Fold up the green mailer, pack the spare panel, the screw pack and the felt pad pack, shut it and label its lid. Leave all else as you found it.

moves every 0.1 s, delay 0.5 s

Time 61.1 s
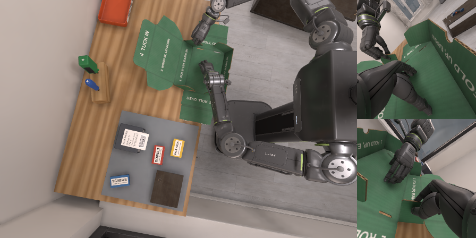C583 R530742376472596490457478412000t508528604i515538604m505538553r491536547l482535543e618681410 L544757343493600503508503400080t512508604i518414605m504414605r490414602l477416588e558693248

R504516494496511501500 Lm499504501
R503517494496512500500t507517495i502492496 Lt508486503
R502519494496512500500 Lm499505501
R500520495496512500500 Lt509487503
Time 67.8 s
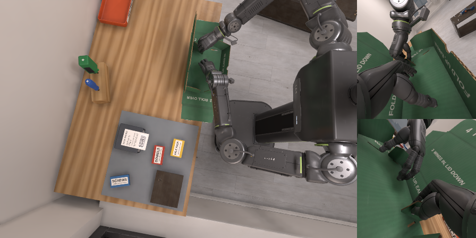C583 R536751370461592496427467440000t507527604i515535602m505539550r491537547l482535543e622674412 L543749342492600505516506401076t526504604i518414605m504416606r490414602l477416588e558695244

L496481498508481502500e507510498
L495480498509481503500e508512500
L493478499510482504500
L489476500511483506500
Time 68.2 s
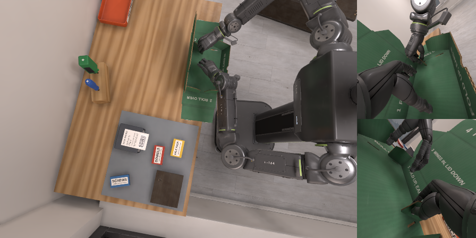C583 R536751370461592496427467440000t507527604i515535602m505539550r491537547l482535543e622674412 L543741341488598513542517411080t513507604i518414605m504414605r490414602l477416588e561700240

L484474502512486509500
L480473504512490512500
L477473506513492514500
L476473506513494516500
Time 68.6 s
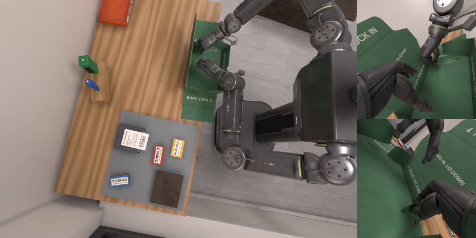C583 R536751370461592497427467440000t507527604i515535602m505539550r491537547l482535543e622673412 L541734340481596519561527426080t513507604i518414605m504414605r490414602l477416588e563703239

L475472506513494516500e502501503
L473475507512495515500e500499504
L466488508508496510500e498496507
L459501509r499498500e496493509
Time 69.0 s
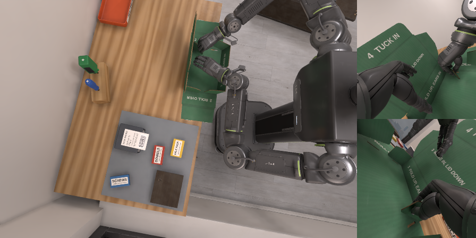C583 R536751370461592497427467440000t507527604i515535602m505539550r491537547l482535543e621673412 L537725341468591527568542440080t513507604i518414605m504414605r490414602l477416588e565706239

L455509510e494490512
L457511509r499497500
L470508506r499497500
L488505499r499497500
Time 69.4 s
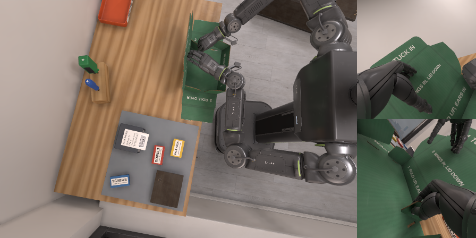C583 R536751370461592497427467440000t507527604i515535602m505539550r491537547l482535543e621673412 L528714343450578538562563453080t513507604i518414605m504414605r490415602l477416588e566706241

L511504483501499501500r499497500
L529506466501497501500
L538507455501497501500e514522455
L542507452501497501500e517520453
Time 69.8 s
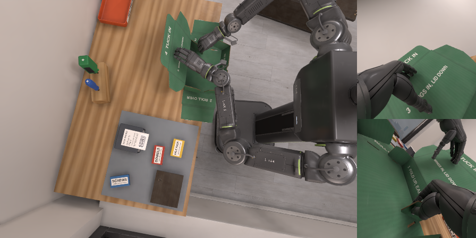C583 R536751370461592497427467440000t507527604i515535602m505539550r491537547l482535543e622673412 L512715347446574539560567456080t513507604i518414605m504414605r490415602l477416588e564704245

L542507451501496501500r499501500e524522454
L543507451501496501500
L543509451501496502500r500502500
L541512451501496502500r501501500
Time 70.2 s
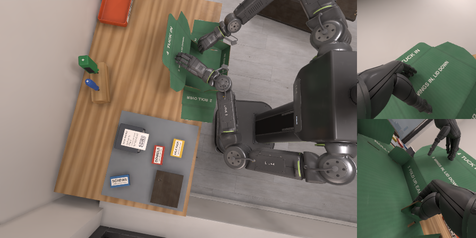C583 R536751370461592497427467440000t507527604i515535602m505539550r491537547l482535543e622673412 L516717339444573539560568458080t513507604i518414605m504414605r490412602l477416588e565706240

L539517451501496501500
L537521451501496501500e535507454
L535524451500496501500e536502453
L534528452500496501500e537498455
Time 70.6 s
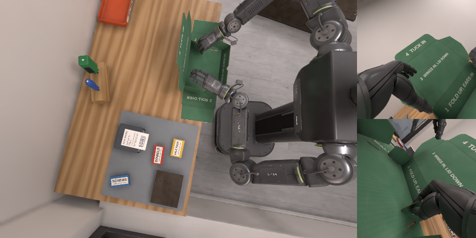C583 R536751370461592497427467440000t507527604i515535602m505539550r491537547l482535543e622673412 L532719322441571538560570462080t513507604i518414605m504414605r489413602l477416588e573714223

L532533454501496501500e538495458
L529539458501496501500e536493463
L526546463e532493470
L523552467500498501500e527494478
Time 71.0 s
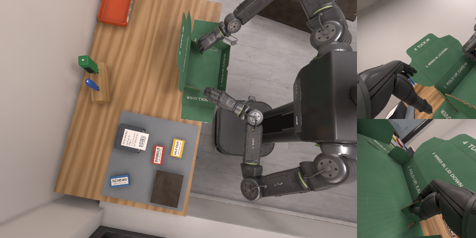C583 R536751370461592496427467440000t507527604i515535602m505539550r491537547l482535543e621673412 L546724304438569536560572466080t513507604i518414605m504414605r490414602l477416588e586719207

L520555470e522496485
L517552473500499501500e517498491
L511535483
L505517492
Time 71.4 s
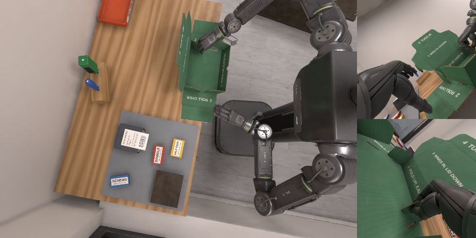C583 R536751370461592497427467440000t507528604i515535602m505539550r491537547l482535543e621673412 L557736288435568534561573470080t513507604i518414605m504414605r490414602l477416588e599717192

hold
hold
hold
hold
